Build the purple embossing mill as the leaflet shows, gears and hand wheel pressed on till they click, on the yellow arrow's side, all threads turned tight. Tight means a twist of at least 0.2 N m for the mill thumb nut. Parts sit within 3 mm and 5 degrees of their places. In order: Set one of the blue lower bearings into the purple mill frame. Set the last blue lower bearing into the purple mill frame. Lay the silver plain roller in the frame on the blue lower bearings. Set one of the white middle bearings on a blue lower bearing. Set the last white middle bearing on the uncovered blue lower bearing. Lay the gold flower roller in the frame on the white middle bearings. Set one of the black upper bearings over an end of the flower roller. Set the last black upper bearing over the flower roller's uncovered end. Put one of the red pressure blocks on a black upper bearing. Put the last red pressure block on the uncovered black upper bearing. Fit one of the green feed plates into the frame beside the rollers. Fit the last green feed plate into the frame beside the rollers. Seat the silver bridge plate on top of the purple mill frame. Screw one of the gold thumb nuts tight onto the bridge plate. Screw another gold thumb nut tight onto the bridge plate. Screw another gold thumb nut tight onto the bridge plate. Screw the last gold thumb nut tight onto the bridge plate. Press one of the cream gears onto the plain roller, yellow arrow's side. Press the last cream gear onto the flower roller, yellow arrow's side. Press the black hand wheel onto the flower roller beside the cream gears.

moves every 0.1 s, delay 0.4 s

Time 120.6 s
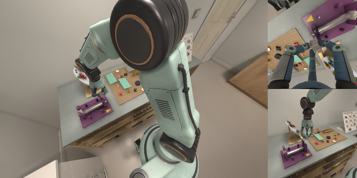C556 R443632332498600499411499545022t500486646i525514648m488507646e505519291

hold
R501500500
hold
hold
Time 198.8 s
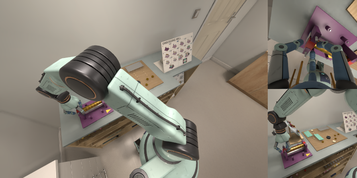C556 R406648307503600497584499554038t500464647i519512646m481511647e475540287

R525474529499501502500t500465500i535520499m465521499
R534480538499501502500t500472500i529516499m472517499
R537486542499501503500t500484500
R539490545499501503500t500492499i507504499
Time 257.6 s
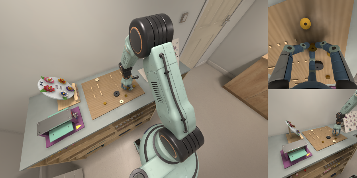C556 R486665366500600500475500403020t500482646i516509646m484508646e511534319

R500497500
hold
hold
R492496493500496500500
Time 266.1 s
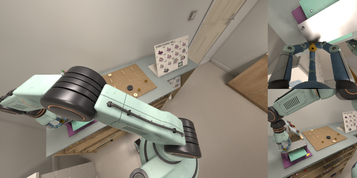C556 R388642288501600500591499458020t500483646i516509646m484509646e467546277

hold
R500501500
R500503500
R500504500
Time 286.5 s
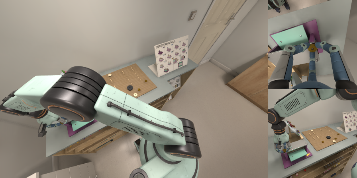C556 R388644287500600500407500536019t500483646i515509646m484509646e467546276

R500500500500555500500
R500500500500554500500
R500500500500554500500
R500500500500555500500
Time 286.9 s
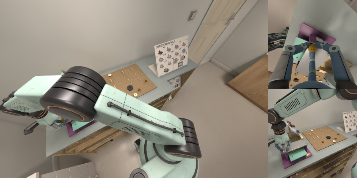C556 R388644287500600500463500593019t500483647i515509646m484509646e467546276

R500500500500554500500
R500500500500554500500
R500500499500554500500
R500500499500551500500
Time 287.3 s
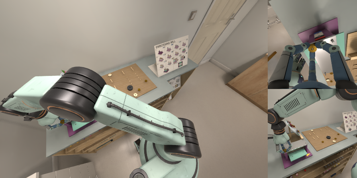C556 R388644287500600500543499590019t500483647i515509646m484509646e467546276

R500500499500532500500
hold
hold
hold
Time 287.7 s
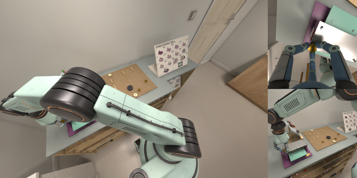C556 R388644287501600500595499530019t500483647i515509646m484509646e467547276

Rt500508497i491496496m508493496
Rt500499500i499500500m501500500
Rt500498500i502501500m498501500
Rt500496500i503502500m496502500
Rt500492500i506504500m493503500
Ri506504500
Ri506504500m497502500
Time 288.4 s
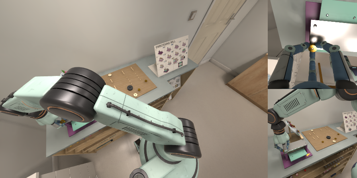C556 R388644287501600501599499512021t500482647i517509646m484510647e467547276

Rt500499499i505503500
R501500501500488500500
R501500500500466500500i502502501
R500500500500451500500i501501501
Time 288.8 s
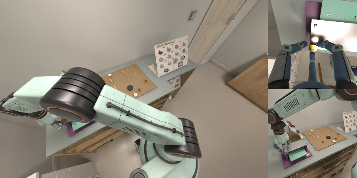C556 R388644287501600500599499512035t500474647i522512646m478512646e467547276

R499500500500446500500i498499500
R500500500500446500500i497498500
R500500500500446500500i497497500
R500500500500446500500
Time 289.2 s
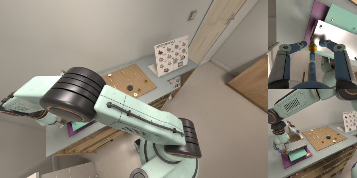C556 R388644287501600501590499545038t500474646i525515646m478513646e467546276

R500501500500446500500i499499500
R500500500500446500500
R500500500500446500500
R500501500500446500500
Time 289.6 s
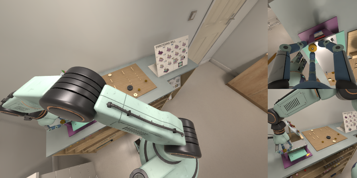C556 R388644287500600501538499593036t500474646i523514646m478513646e467546276

R500501501500447500500
R500500501500446500500
R500500500500446500500
R500500500500446500500
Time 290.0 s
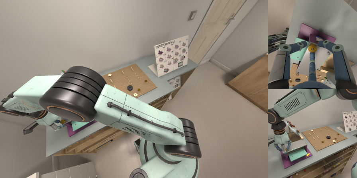C556 R388644287499600500448499585035t500474646i522513647m478513646e467546276

R500500500500446500500
R500500500500445500500
R500500500500445500500
R500500500500445500500
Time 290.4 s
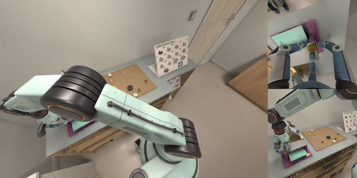C556 R388644287499600500402499520035t500474646i522513647m478513646e467546276

R500500500500445500500
R500500500500447500500
R500500500501447500500
R499500500501446500500
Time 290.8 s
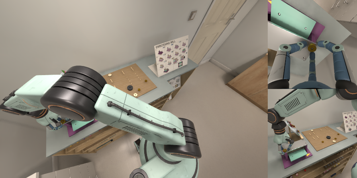C556 R388644287500600499420499440036t500474646i522513647m478513646e467546277

R499500499500446500500
R500500500500445500500
R501500500500446500500
R500500500500446500500
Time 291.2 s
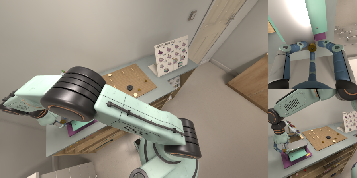C556 R388644287501600499489499401035t500474646i522513647m478513646e467547277

R500500500500446500500
R500500500500459500500
R500500500500481500500
hold
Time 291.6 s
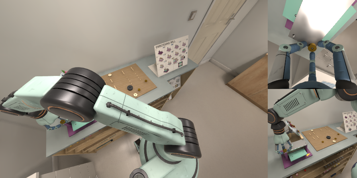C556 R388644287501600500566499425035t500474646i522513646m478513646e466547276

hold
hold
hold
hold
